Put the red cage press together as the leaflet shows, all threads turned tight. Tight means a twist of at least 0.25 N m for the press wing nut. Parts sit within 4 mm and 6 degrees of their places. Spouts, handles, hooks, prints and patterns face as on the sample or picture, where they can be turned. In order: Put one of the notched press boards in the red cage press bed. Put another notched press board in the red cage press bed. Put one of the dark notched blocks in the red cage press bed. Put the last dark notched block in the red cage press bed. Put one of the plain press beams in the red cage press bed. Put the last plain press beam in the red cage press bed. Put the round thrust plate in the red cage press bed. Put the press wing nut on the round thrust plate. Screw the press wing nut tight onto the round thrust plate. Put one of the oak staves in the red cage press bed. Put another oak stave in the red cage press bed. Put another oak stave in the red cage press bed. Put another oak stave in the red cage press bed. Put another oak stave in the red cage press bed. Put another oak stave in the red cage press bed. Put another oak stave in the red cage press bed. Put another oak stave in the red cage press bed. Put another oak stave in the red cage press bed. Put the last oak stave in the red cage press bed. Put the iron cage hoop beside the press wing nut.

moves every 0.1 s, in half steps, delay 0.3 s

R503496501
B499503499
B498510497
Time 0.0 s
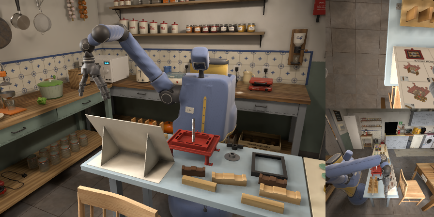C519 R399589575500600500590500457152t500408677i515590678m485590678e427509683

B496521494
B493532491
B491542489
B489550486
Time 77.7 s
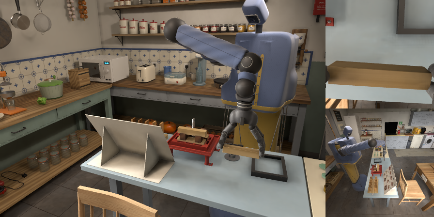C519 R579626487500600499591499459146t500415678i515584679m485584679e515505568

R468444606e444466584
R459450607e444470591
R451458608
R442468608
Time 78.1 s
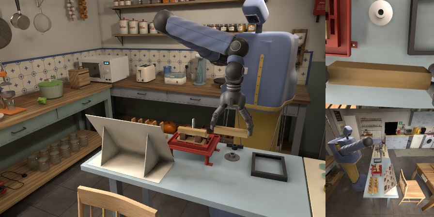C519 R573613509500600499591499459146t500415678i515584679m485584679e502495585

R433482603e439496606
R427492601
R425510594503502503500e453492607
R428532585e463496597
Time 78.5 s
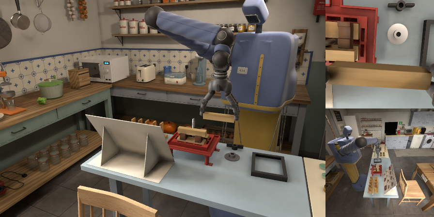C519 R563604531501600499591499459146t500415678i515584679m485584679e489490606

R437554568e465518572
R455574543e462548539
R472578521e472552508
R486568504e481546492
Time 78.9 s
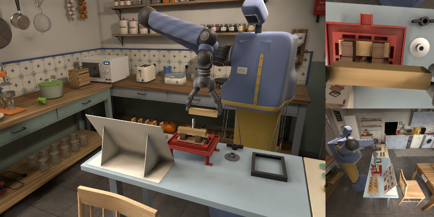C519 R547607551500600500591500458146t500416678i515584679m485584679e479488628

R495550496e488534490
R500530497
R503514500
hold
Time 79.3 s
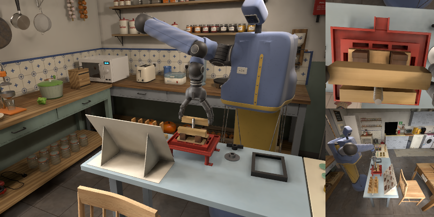C519 R540622557500600501591500458146t500416678i515584679m485584679e474497631

hold
R502498501
hold
hold
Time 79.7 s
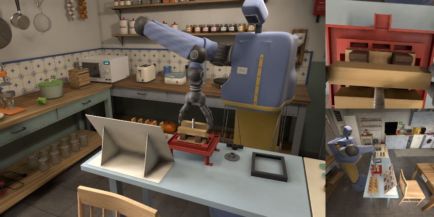C519 R540627557500600501591500458146t500416678i515584679m485584679e473500630

hold
R506496500
hold
R506496500t500531505i500473505
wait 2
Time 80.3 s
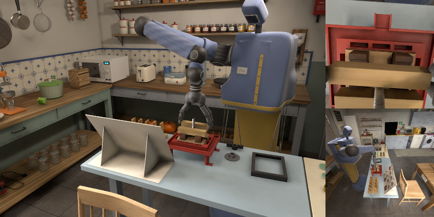C519 R540627556500600501591500458146t500416678i515584679m485584679e473500630

R503506500501498498500
R503514500
R503516500
R503512500
R503506500
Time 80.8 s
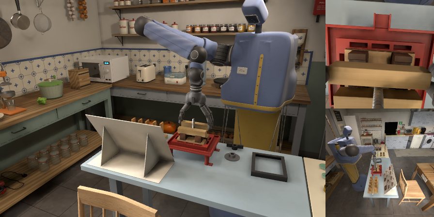C519 R540627556500600501591500459146t500415678i515584679m485584679e473500629

hold
hold
Rt500521504i500475505m500476505
Rt500517504i500486504m500486504
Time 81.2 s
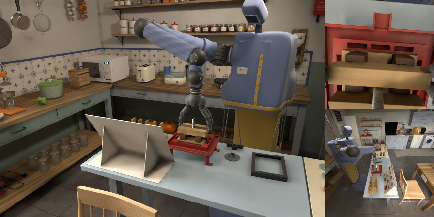C519 R540630556501600501591500459146t500415678i515584679m485584679e473503628

Rt500506503i500496503m500496502
Rt500499501i500505500m500505500
Rt500498500i500506499m500506499
Rt500498500
Rt500497499
Rt500496499
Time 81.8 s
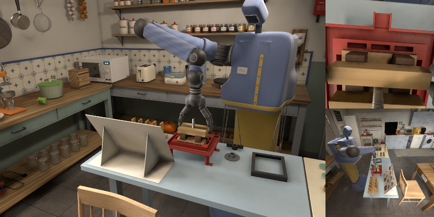C519 R540630556501600501591500459150t500413678i515586679m485586679e473503629

hold
R503490503
R503478503
R503472500
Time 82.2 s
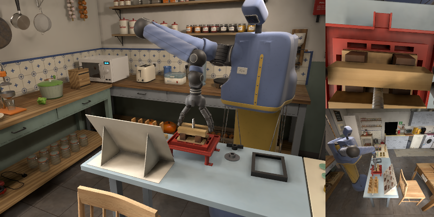C519 R540631556501600501591500459152t500409677i515590678m485590678e473503628

R503472500e502484510
R504480501
hold
hold
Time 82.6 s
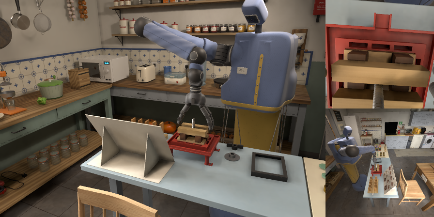C519 R540627556501600501591500459152t500408677i515590678m485590678e473501630

hold
R503482500500498500500t500509500i500492500m500492500
R507466498500496500500t500512500i500488500m500488500
R522444493500490500500t500511500i500489500m500489500
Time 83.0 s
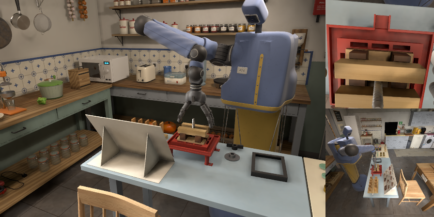C519 R540625556501600501591500459152t500408677i515590678m485590678e473499630

R544434485500484500500t500509499i500489499m500490499e524458487
R574438471500478500500t500507500i500489500m500489500e540452456
R600454459500474500500t500506500i500489500m500489500e552460426
R612476451500470500500t500506500i500488500m500489500e560474404
